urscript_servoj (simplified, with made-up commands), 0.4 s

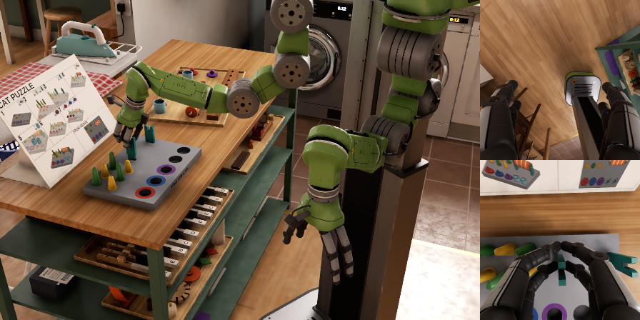R joints 42 -3 43 67 140 106 -109, 441 -560 93, 16 -30 -94, -84 -54 3, 0, tips 18 -4 146, 18 8 146, -18 12 146, -18 -10 147. L joints 18 -33 94 57 74 -164 146, 424 309 226, 0 0 -100, 0 -100 0, 126, tips 18 74 147, 18 -74 147, -18 -74 147, -18 74 147. Torso joints 829. Base. Camera 1089 948 1016, -50 -69 -53, -81 59 1
right: servoj([0.7291, -0.0541, 0.7429, 1.1635, 2.4376, 1.8458, -1.9067])
right: rq_move(255)
right: set_thumb([0.018, -0.004, 0.146])
right: set_index([0.018, 0.008, 0.146])
right: set_middle([-0.018, 0.012, 0.146])
right: set_ring([-0.018, -0.010, 0.147])
left: servoj([0.3166, -0.5731, 1.6490, 0.9867, 1.2998, -2.8666, 2.5540])
left: rq_move(0)
left: set_thumb([0.018, 0.074, 0.147])
left: set_index([0.018, -0.074, 0.147])
left: set_middle([-0.018, -0.074, 0.147])
left: set_ring([-0.018, 0.074, 0.147])
set_torso([0.829])
set_base([0.000, 0.000, 0.0000])

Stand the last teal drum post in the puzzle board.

right: servoj([0.7290, -0.0534, 0.7261, 1.1611, 2.4503, 1.8197, -1.8919])
right: set_thumb([0.018, -0.002, 0.145])
right: set_index([0.018, 0.005, 0.144])
right: set_middle([-0.018, 0.007, 0.144])
right: set_ring([-0.018, -0.004, 0.144])
set_base([0.000, 0.000, 0.0003])
